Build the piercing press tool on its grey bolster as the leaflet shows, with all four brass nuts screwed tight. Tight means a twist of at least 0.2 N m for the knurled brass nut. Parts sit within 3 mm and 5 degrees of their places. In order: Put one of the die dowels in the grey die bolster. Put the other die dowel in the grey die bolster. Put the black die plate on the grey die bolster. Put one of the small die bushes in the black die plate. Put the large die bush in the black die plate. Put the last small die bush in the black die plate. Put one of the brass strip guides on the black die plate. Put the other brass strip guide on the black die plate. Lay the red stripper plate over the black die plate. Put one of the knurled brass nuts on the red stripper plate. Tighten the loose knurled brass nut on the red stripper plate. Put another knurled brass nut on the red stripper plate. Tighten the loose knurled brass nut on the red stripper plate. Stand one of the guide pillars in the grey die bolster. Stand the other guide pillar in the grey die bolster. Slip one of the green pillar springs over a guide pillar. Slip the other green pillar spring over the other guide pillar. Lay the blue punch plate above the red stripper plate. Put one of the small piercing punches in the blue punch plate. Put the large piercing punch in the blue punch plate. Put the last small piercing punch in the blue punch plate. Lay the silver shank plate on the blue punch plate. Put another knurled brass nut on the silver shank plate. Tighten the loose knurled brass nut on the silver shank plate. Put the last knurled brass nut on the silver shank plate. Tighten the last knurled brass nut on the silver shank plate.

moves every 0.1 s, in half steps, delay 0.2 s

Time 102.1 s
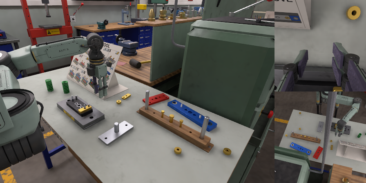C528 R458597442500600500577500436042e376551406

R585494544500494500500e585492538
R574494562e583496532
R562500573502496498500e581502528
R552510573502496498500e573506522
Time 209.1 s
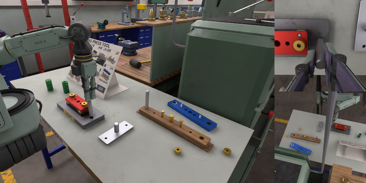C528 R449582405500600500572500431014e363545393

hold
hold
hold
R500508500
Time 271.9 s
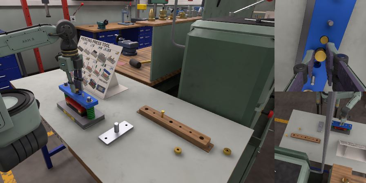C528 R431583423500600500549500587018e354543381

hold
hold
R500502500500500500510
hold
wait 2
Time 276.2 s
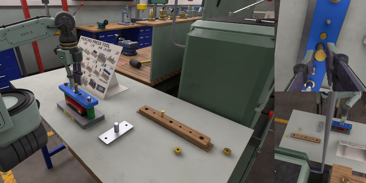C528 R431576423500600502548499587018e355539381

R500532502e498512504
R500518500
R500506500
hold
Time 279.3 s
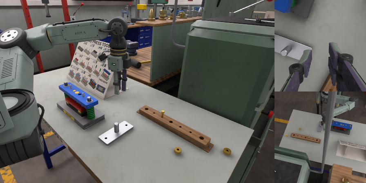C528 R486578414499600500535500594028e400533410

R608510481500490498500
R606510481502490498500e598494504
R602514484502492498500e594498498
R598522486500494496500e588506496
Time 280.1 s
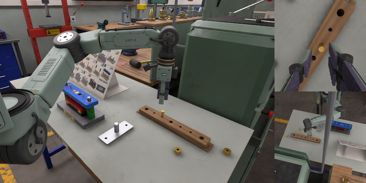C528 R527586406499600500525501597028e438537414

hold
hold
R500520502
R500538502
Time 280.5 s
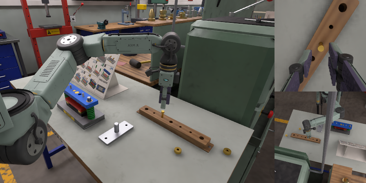C528 R527589406499600500525500597028e438537414

R500542502e496514506
R500534500
R500520498
hold
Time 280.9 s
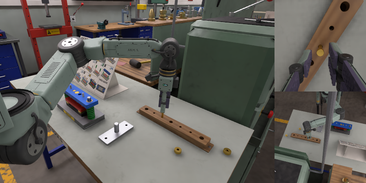C528 R527596407499600500525500597028e438541415

R500500500
hold
R500500502500500498472
hold
R500500500500500500500
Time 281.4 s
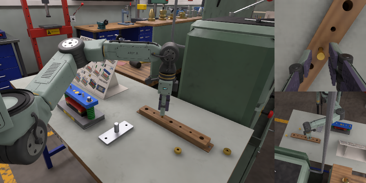C528 R527598407500600500525500597028e437541416

hold
hold
hold
R500494500
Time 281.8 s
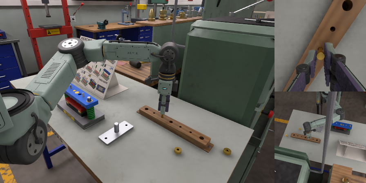C528 R527598407500600500525500597012e437541416

R500470500
R494442500
R466436505500496500500e470466491
R434442508500494500500e436466494
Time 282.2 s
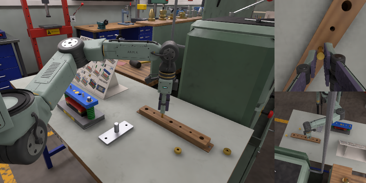C528 R527593407500600500525500597012e437539415

R410456512500492500500e414476496
R398468514498492502500e404486494
R392474515498492502500e402492490
R394474515498492502500e402494484
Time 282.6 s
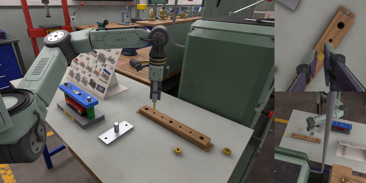C528 R512582409501600501520499598012e419533413

R392474515498490502500e399496478
R392474515498490502500e401500472
R396474514500492502500e409504470
R396474514500492502500e411506466
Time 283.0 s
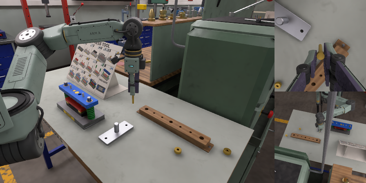C528 R489576412501600500513500599012e397532409

R394474513498492502500e413508460
R392474515498490502500e415512456
R396474514498490502500e423512454
R394474515500492502500e427516452
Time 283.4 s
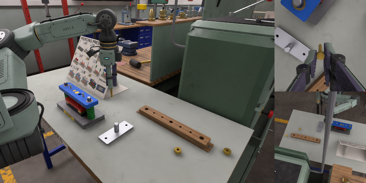C528 R466570415501600500507500600012e377535400

R394476515500492502500e427516446
R400486514500492500500e434496432
R430512510e451498445
R464532505500498502500e471512475
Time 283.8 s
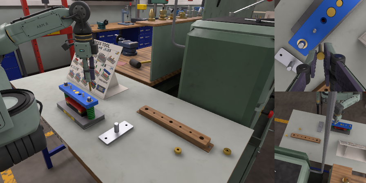C528 R443565418501600500500500600012e362536387

R486528502e488512492
R496510502
hold
hold
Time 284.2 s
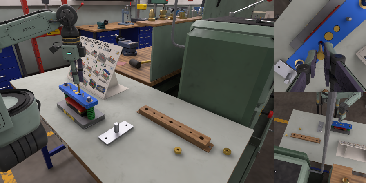C528 R436570419500600500499500600012e358538384

R502510500
R502518500
R500520502
R500518502
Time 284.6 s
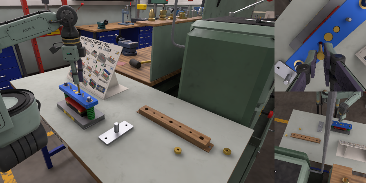C528 R436571419500600500499500600012e358539384

R500514500
R500508500500500502500
R500504500
hold
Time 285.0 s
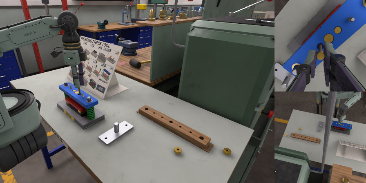C528 R436574419500600500499500600012e357541385

hold
R500516500
R500530500500500502500e496506500
R500534500
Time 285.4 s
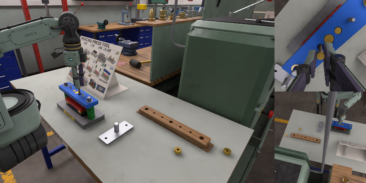C528 R436575419499600500499500600012e357542385

R498530500500500502500
R498524500500500502500
R500518500
R500510500
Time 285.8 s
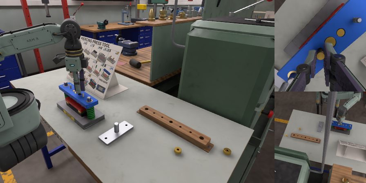C528 R436582419498600500499500600012e356544385

hold
hold
R500502500500500500510
hold
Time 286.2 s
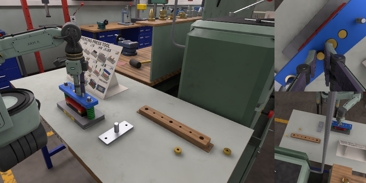C528 R436584419497600501499499600012e356544385

hold
hold
hold
hold
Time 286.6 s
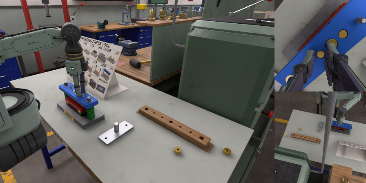C528 R436584419498600501499499600021e356544385

hold
hold
R502474498
R510450492500496502500e514464498
R535450473500482500500e526448501
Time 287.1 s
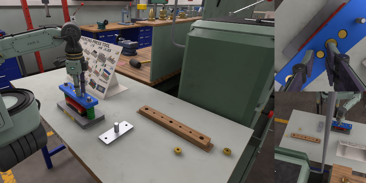C528 R436582419498600500499499600022e356543385

R565468454500466498500e536448511
R579488444500458498500e547474535
R585500440500452498500e555498553
R585506440500452498500e561502557
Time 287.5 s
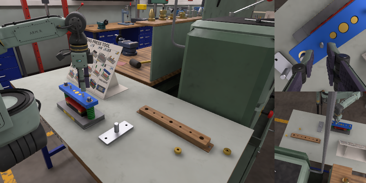C528 R448574410498600501477499597022e364534389

R587506438500450498500e567492550
R587506438500450496500e573488546
R583512440500452496500e577496548
R571532450498462498500e569506544
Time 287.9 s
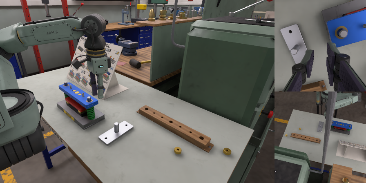C528 R466575397499600501443499582022e379532400

R555554463498474498500e557526541
R531572477500486498500e535550539
R512580492
R502570500
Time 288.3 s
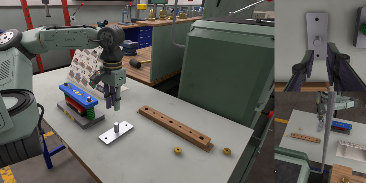C528 R478586388499600500427499568022e392537409

R500556500
R500532500500500498500
hold
hold
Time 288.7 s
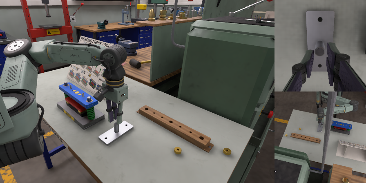C528 R479598388500600500427500568022e392543411

hold
R500500500500500500540
R500500500500500500540
R500500500500500500540
R500500500500500500540
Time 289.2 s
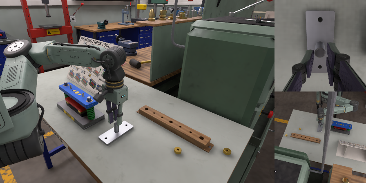C528 R479598388500600500427500568023e392543411

R500500500500500500540
R500500500500500500535
hold
hold
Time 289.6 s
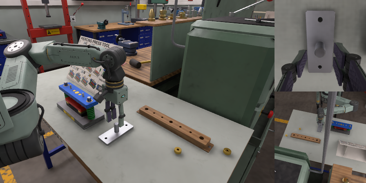C528 R479598388500600500427500568054e392543411

hold
hold
R500502500
R500518500
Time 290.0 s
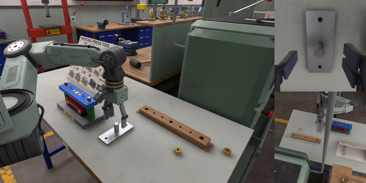C528 R479598388500600500427500568075e392543411

R500536500
R500544498
R500544498e500516506
R500540500e498512504
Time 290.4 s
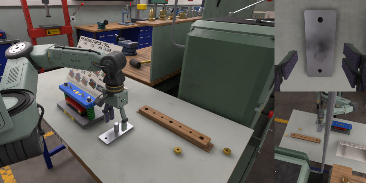C528 R479605388500600500427500568075e392546412

R500532500e498512504
R500518500e498506502
hold
hold
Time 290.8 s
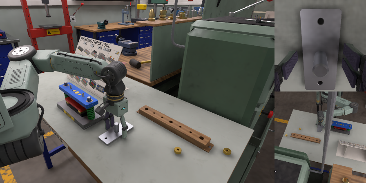C528 R479611388500600500427500568075e392549413

hold
R500498500500500500460
R500500500500500500460
R500500500500500500460
R500500500500500500460
